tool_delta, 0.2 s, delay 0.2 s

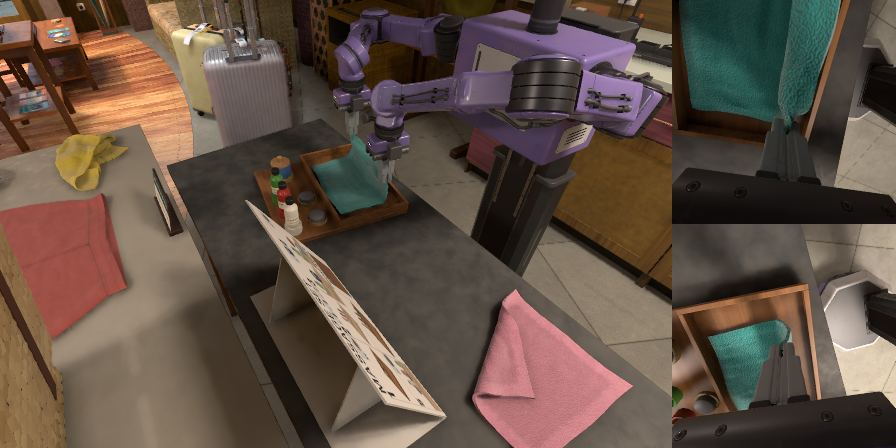R 34 548 1000, 0 100 0, 93 0 36, 2. L 114 578 802, 0 100 0, 93 0 36, 4. Base. Camera 673, -2 68 73, 100 2 0

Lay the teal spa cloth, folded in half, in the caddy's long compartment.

R497440535500500500498 L499456521500500500496
